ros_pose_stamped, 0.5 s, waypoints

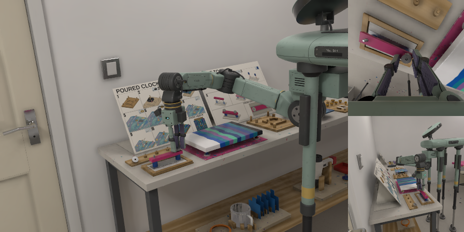R 453 456 69, -1 0 -100, 41 -91 0, 31. Base. Camera -660 1100 539, 83 -48 -26, -52 -85 -9
pose: {position: {x: 0.4534, y: 0.4557, z: 0.0694}, orientation: {x: 0.978, y: 0.209, z: -0.003, w: 0.000}}
gripper: {position: 0.0314}
base: {forward: 0.0000, left: 0.0000, turn_left: 0.000}

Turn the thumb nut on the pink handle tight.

pose: {position: {x: 0.4539, y: 0.4556, z: 0.0692}, orientation: {x: 0.727, y: 0.687, z: -0.002, w: -0.001}}
